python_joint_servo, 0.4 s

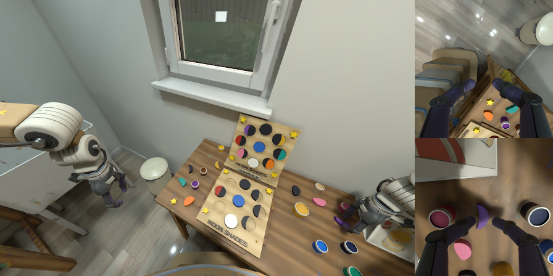R joints 93 79 -125 99 -58 -4 -37, 266 -524 34, 0 0 -100, -82 57 0, 26, tips 0 -22 146, 0 21 146. L joints 109 47 -118 127 -71 2 -6, 308 299 147, 0 0 -100, 99 13 0, 27, tips 0 22 146, 0 -21 147. Torso joints 567. Base. Camera 99 0 621, 73 1 -69, 1 -100 0
right.servo_j([1.626, 1.385, -2.182, 1.726, -1.008, -0.073, -0.641])
right.gripper.move(0.026)
right.move_thumb(0.000, -0.022, 0.146)
right.move_index(0.000, 0.021, 0.146)
left.servo_j([1.906, 0.818, -2.064, 2.213, -1.239, 0.029, -0.098])
left.gripper.move(0.027)
left.move_thumb(0.000, 0.022, 0.146)
left.move_index(0.000, -0.021, 0.147)
torso.move(0.567)
base.move(0.000, 0.000, 0.000)

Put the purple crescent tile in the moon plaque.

right.servo_j([1.574, 1.361, -2.195, 1.700, -0.942, -0.076, -0.647])
right.gripper.move(0.014)
right.move_thumb(0.000, -0.014, 0.146)
right.move_index(0.000, 0.016, 0.146)
left.move_index(0.000, -0.022, 0.148)
